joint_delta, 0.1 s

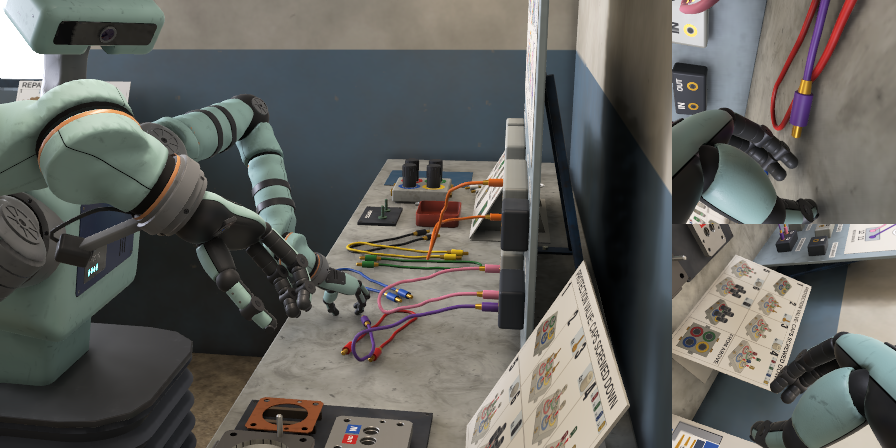R joints 50 123 -35 97 165 -61 -75, 475 -461 387, 58 -21 -79, 34 94 0, 27, tips 13 20 105, 18 59 106, 4 59 106. L joints 59 95 -101 130 30 -89 120, 359 477 15, -3 54 -84, -97 -22 -11, 28, tips 13 -18 104, 18 -59 106, 3 -59 105. Torso joints 213. Base. Camera 653 -1130 659, -18 94 -28, 98 19 -2

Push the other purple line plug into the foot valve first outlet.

R500500500500500500500501t500500500i500501500 L505508504507506501493501t501500500i500500500m500500500 B500500500
